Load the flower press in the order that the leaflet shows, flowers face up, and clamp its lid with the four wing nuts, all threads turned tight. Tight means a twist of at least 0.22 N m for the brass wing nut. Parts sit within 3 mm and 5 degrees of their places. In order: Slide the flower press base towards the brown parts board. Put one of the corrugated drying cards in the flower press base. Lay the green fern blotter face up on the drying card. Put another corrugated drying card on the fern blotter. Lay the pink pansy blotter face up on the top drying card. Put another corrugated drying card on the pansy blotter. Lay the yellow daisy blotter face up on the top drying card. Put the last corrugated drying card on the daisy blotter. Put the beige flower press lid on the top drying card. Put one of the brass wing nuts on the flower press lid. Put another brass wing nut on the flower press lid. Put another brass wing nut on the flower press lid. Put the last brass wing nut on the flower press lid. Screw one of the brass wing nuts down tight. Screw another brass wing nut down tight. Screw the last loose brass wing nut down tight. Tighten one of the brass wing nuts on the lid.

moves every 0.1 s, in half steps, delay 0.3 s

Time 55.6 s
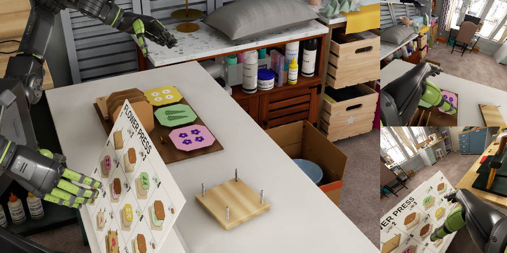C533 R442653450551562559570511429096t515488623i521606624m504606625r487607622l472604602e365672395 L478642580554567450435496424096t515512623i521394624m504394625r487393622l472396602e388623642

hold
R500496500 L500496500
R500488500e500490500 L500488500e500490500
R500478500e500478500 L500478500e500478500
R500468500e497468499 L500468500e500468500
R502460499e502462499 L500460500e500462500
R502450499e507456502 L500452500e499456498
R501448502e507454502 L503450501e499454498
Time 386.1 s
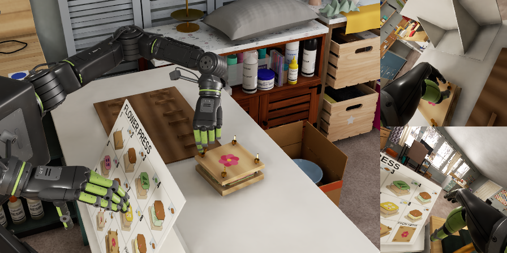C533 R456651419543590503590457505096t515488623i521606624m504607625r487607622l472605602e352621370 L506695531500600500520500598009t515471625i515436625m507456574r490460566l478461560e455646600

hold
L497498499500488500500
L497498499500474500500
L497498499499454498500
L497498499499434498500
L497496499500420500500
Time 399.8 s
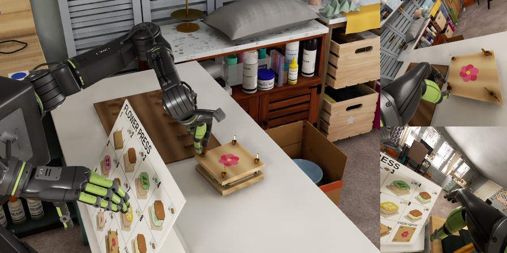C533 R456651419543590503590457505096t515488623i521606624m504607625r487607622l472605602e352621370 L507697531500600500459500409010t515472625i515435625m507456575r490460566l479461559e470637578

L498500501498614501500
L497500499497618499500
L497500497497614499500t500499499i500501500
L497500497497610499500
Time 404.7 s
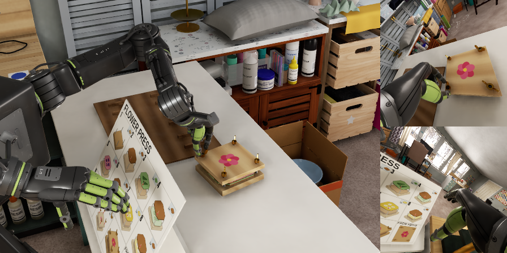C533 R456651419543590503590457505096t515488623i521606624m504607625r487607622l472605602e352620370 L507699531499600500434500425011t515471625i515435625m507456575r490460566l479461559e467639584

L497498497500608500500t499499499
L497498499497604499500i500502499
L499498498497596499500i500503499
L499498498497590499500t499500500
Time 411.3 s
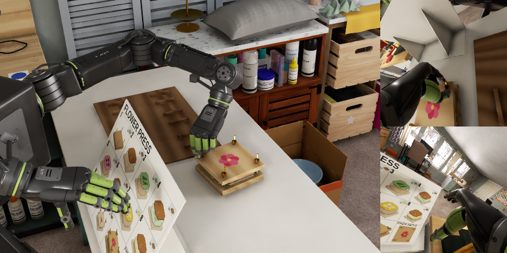C533 R457651419543590503590457505096t515488623i521606624m504607625r487607622l472605602e352621370 L506699531499600500551500586009t515471625i516437625m507456575r490460566l479461559e460647595

L501492496499404498500
L499496496498408501500
L497496497498412501500
L497496497500414500500
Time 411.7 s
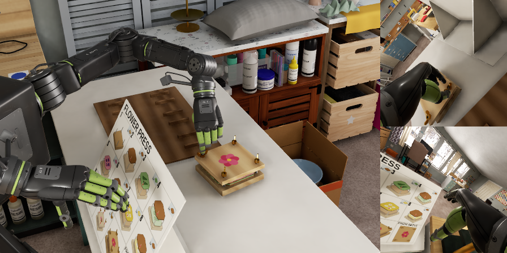C533 R456651419543590503590457505096t515488623i521606624m504607625r487607622l472605602e352621370 L506696531500600501476499597009t515471625i516436625m507456575r490460566l479461559e447651606

L499498498500412500500
L499498498500410500500
L499498498502408499500e533476474
L500498500502402499500
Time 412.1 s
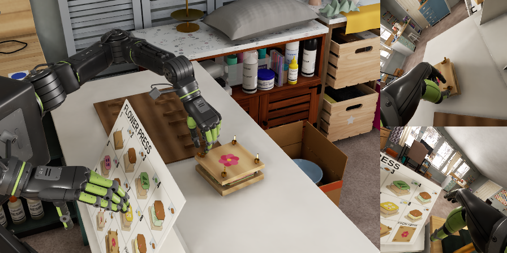C533 R456651419543590503590457505096t515488623i521606624m504607625r487607622l472605602e352621370 L506695531499600500421499562009t515471625i516436625m507456575r490460566l479461559e444652608

L503496501502396499500e566456444
L501500502503392501500
L501496502503388501500e574446412
L498498501503386501500
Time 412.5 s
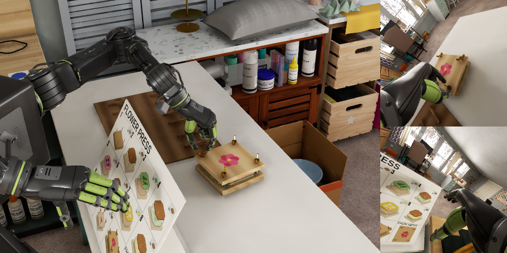C533 R456651419543590503590457505096t515488623i521606624m504607625r487607622l472605602e352620370 L506695531500600499400500496009t515471625i516436625m507456575r490460566l479461559e454646601

L498496501504404499500
L498498501504448501500
L499498503503482501500
L497498503
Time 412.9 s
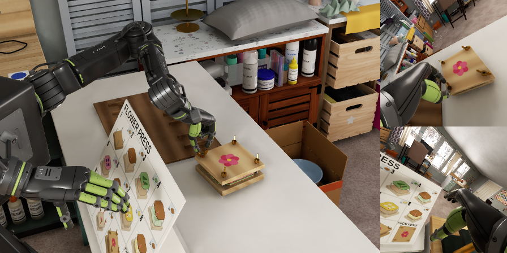C533 R456651419543590503590457505096t515488623i521606624m504607625r487607622l472605602e352620370 L506695531501600499439500421009t515471625i516436625m507456575r490460566l479461559e467638584

hold
hold
hold
hold
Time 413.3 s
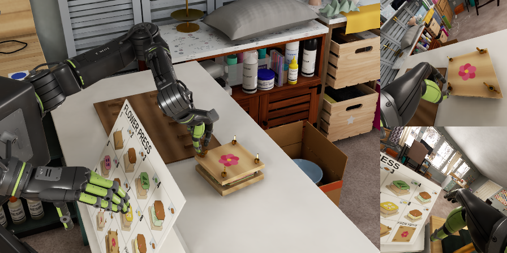C533 R456651419543590503590457505096t515488623i521606624m504607625r487607622l472605602e352621370 L506695531501600500445501416009t515471625i516436625m507456575r490460566l479461559e468638582

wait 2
L497514499498500501500
L499526498498508501500
L500522500498546501500e480508534
L497508499498588501500e457516565
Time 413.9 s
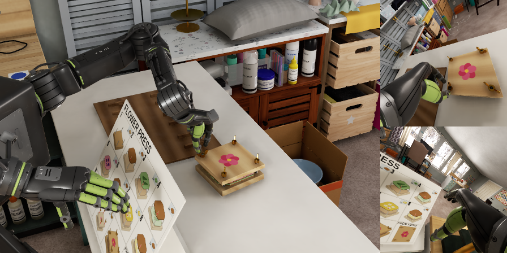C533 R456651419543590503590457505096t515488623i521606624m504607625r487607622l472605602e352621370 L506697531500600500445500416009t515471625i516436625m507456575r490460566l479461559e468638582

L496500499498608501500e438528584
L497500499499612498500t500501500
L497500497499610498500
L497498497497604499500i500502501
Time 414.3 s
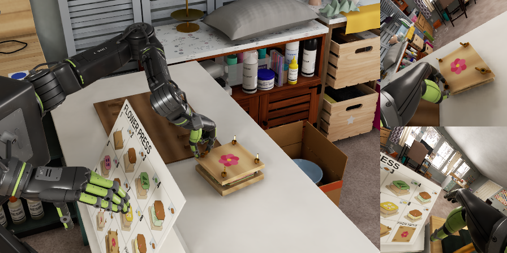C533 R456651419543590503590457505096t515488623i521606624m504607625r487607622l472605602e352620370 L506700531499600500406499466010t515471625i515434625m507456575r490460566l479461559e461642593

L499498498497596499500
L499498498497590499500
L499498498497588499500i500503499
L497498499499584498500
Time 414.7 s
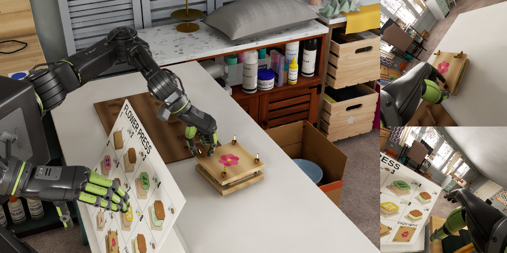C533 R456651419543590503590457505096t515488623i521606624m504607625r487607622l472605602e352620370 L506700531499600500405499531011t515472625i515434626m507456575r490460566l479461559e447651607

L498498501499582498500
L498498501499584498500i500502499
L498498501499588498500
L498498501500592500500t499499500
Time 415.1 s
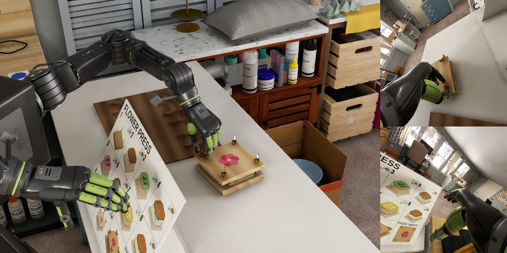C533 R456651419543590503590457505096t515488623i521606624m504607625r487607622l472605602e352620370 L506700531499600500448500585011t516472625i515435626m507456575r490460566l479461559e444652608

L498498501500600500500
L498498501500608500500e566474440
L497498499500612500500
L499494498499596498500i500503499
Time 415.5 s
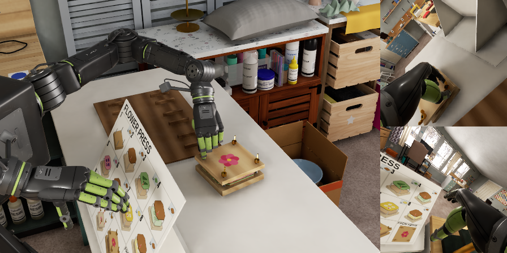C533 R456651419543590503590457505096t515488623i521606624m504607625r487607622l472605602e352620370 L506700531500600500507500600010t516471625i515435625m507456575r490460566l479461559e453649602

L497490499500520500500t499500499
L498484501502436499500
L498476501502396499500t498499499i500499500
L497476499500390500500t499500500i500498501
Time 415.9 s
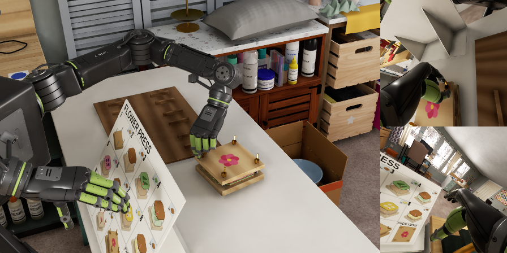C533 R457651419543590503590457505096t515488623i521606624m504607625r487607622l472605602e352621370 L506700530499600500558501582010t516472625i515437625m507456575r490460566l479461559e463646591

L499484496497398499500t500500501
L499492496497406499500
L499496498500410500500t501500500
L497496499500412500500
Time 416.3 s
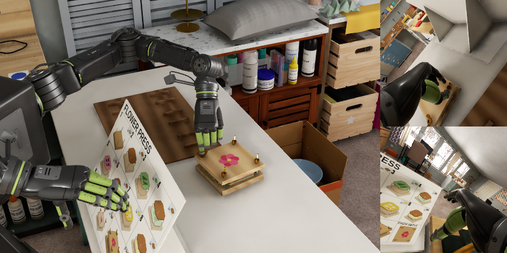C533 R456651419543590503590457505096t515488623i521606624m504607625r487607622l472605602e352621370 L506696531499600500485500599010t514471624i515436625m507456575r490460566l479461559e450650604

L497496497500414500500
L497498497500414500500
L499498498500412500500
Re500500500 L500498500500408500500e534476476
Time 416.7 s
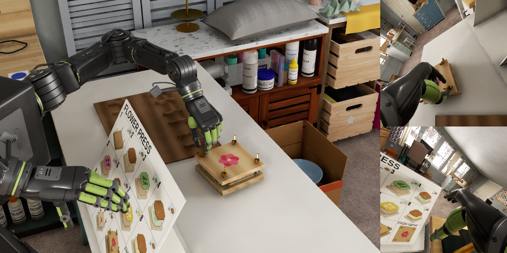C533 R456651419543590503590457505096t515488623i521606624m504607625r487607622l472605602e352621370 L506695531499600500428499569010t515471624i515436626m507456575r490460566l479461559e444652609

L502498499502402499500
L503496501502398499500
L498500501503392501500
L500498500503388501500e576450413
